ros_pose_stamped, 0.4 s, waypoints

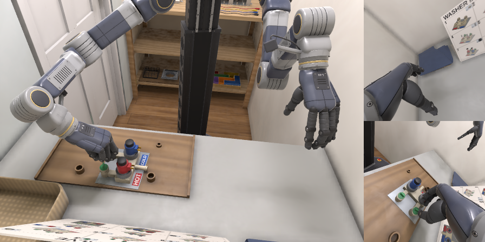R 470 -414 93, 1 1 -100, 7 100 1, 16, tips 15 31 125, 24 62 126, 7 62 125, -10 40 66, -22 39 59. L 582 81 256, 1 -1 -100, -100 2 -1, 96, tips 15 12 123, 21 -106 124, 4 -106 125, -13 -107 122, -28 -104 102. Base. Camera 965 -286 657, -73 15 -67, 17 99 4
right_pose: {position: {x: 0.4703, y: -0.4143, z: 0.0929}, orientation: {x: 0.034, y: 0.999, z: 0.005, w: 0.002}}
right_gripper: {position: 0.0163}
right_thumb: {thumb_x: 0.0151, thumb_y: 0.0310, thumb_z: 0.1249}
right_index: {index_x: 0.0239, index_y: 0.0623, index_z: 0.1255}
right_middle: {middle_x: 0.0066, middle_y: 0.0623, middle_z: 0.1251}
right_ring: {ring_x: -0.0101, ring_y: 0.0399, ring_z: 0.0662}
right_little: {little_x: -0.0217, little_y: 0.0386, little_z: 0.0591}
left_pose: {position: {x: 0.5822, y: 0.0805, z: 0.2565}, orientation: {x: -0.699, y: 0.715, z: -0.010, w: 0.000}}
left_gripper: {position: 0.0960}
left_thumb: {thumb_x: 0.0150, thumb_y: 0.0120, thumb_z: 0.1231}
left_index: {index_x: 0.0211, index_y: -0.1057, index_z: 0.1242}
left_middle: {middle_x: 0.0040, middle_y: -0.1062, middle_z: 0.1253}
left_ring: {ring_x: -0.0126, ring_y: -0.1069, ring_z: 0.1215}
left_little: {little_x: -0.0282, little_y: -0.1044, little_z: 0.1022}
base: {forward: 0.0000, left: 0.0000, turn_left: 0.000}

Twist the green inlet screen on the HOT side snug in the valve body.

right_pose: {position: {x: 0.4697, y: -0.4141, z: 0.0869}, orientation: {x: 0.033, y: 0.999, z: 0.004, w: 0.003}}
right_gripper: {position: 0.0158}
right_thumb: {thumb_x: 0.0152, thumb_y: 0.0306, thumb_z: 0.1247}
right_index: {index_x: 0.0239, index_y: 0.0618, index_z: 0.1255}
right_middle: {middle_x: 0.0068, middle_y: 0.0618, middle_z: 0.1253}
right_ring: {ring_x: -0.0097, ring_y: 0.0400, ring_z: 0.0661}
right_little: {little_x: -0.0215, little_y: 0.0386, little_z: 0.0591}
left_pose: {position: {x: 0.5822, y: 0.0804, z: 0.2564}, orientation: {x: -0.699, y: 0.715, z: -0.010, w: 0.000}}
base: {forward: -0.0001, left: -0.0001, turn_left: 0.000}
